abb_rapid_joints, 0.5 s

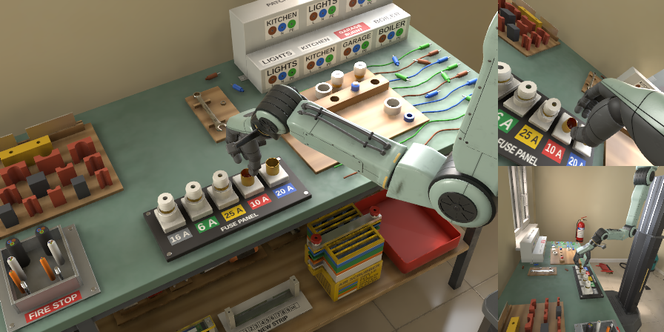R joints -26 -4 100 -18 -64 30, 522 173 89, 0 0 -100, 100 -2 0, 30, tips 19 31 149, 31 80 150, 8 81 149, -13 50 73. Torso joints 832. Base. Camera -283 536 975, 64 -29 -71, -47 -88 -6
MoveAbsJ [-26.1,-3.7,100.1,-18.0,-63.6,30.2], vmax, fine, tool0;
g_MoveTo 30.2;
Set_thumb [19.3,31.2,148.9];
Set_index [31.4,80.3,149.9];
Set_middle [8.4,80.8,149.4];
Set_ring [-13.2,49.6,72.8];
Set_torso [832.1];
Set_base [0.0,0.0,0.0];

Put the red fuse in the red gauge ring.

MoveAbsJ [-12.2,-0.1,105.9,-8.1,-69.6,12.9], vmax, fine, tool0;
g_MoveTo 30.3;
Set_thumb [19.4,30.6,148.9];
Set_index [30.4,80.6,149.8];
Set_middle [8.4,80.6,150.1];
Set_ring [-13.2,48.6,78.8];
Set_base [-0.1,0.0,0.0];
